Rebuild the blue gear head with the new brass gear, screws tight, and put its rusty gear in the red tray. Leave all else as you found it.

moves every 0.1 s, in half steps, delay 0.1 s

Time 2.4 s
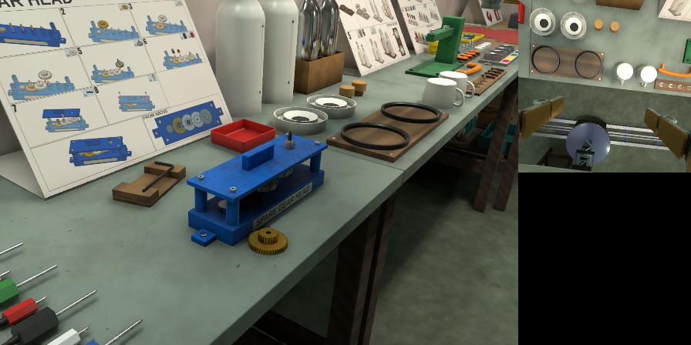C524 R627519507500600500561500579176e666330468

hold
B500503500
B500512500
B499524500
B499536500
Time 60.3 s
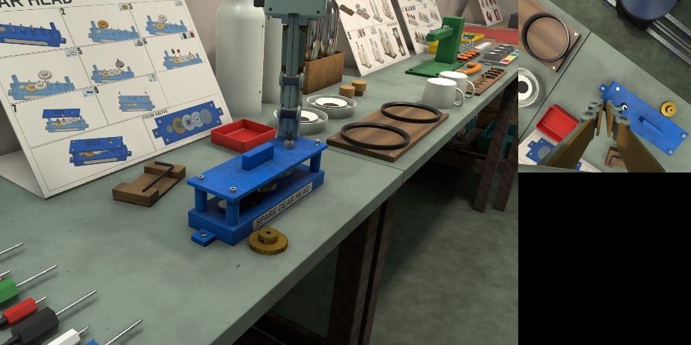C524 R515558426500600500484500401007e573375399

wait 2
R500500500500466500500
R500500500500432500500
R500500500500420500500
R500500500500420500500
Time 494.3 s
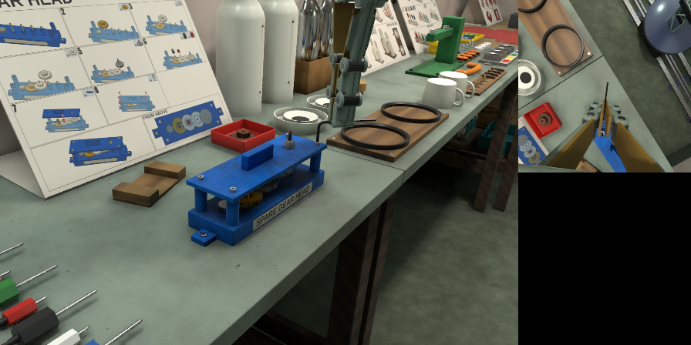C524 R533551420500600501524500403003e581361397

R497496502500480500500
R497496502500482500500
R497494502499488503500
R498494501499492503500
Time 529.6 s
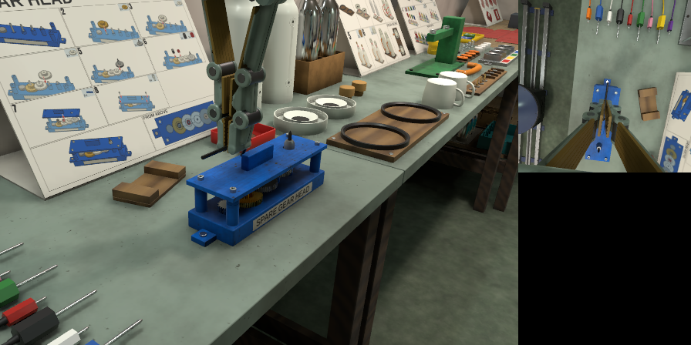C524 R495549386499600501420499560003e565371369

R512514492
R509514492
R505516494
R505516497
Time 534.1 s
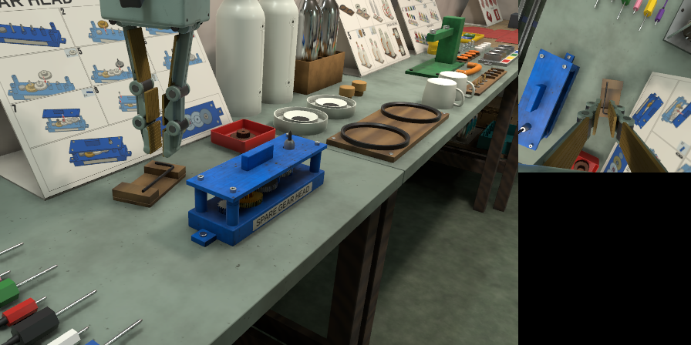C524 R468556412499600500406499533021e557395383

R533414475499500498533
R540422470
R540432470
R535442476
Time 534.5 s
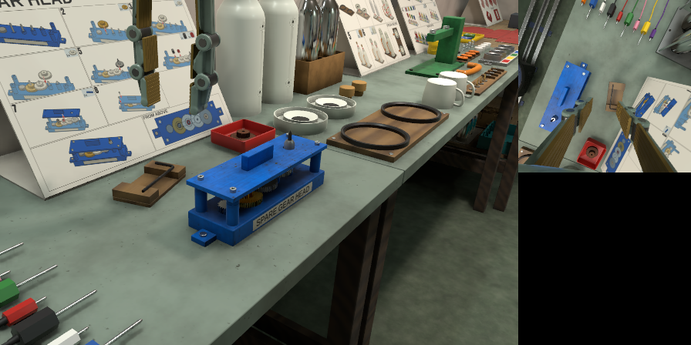C524 R475538406497600501406497533060e565376379

R525460483
R515474487
R507490493
hold
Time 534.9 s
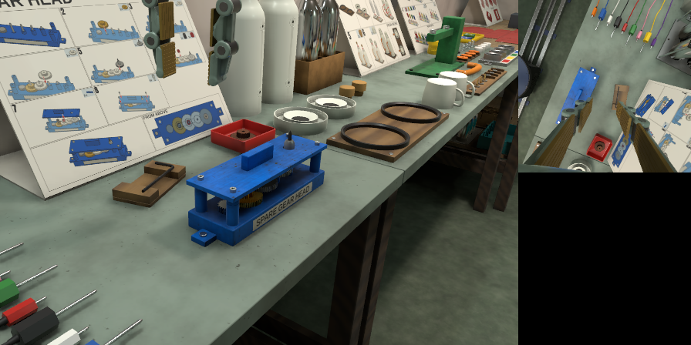C524 R480530403498600500406498533060e568369377

hold
hold
hold
hold
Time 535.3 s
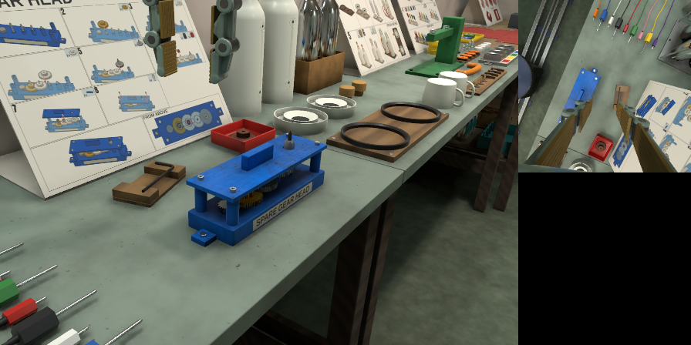C524 R480530403499600500406499533060e568370377

hold
hold
hold
hold
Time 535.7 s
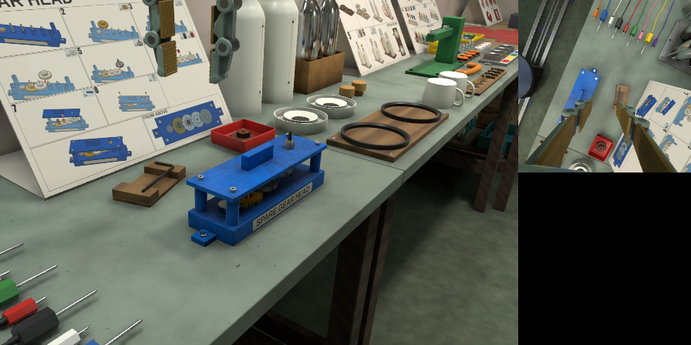C524 R480530403500600500406500533060e568370377

hold
hold
hold
hold
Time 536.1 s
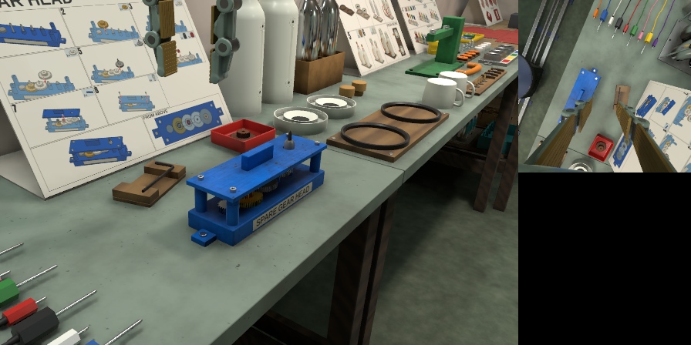C524 R480530403500600500406500533060e568370377

done
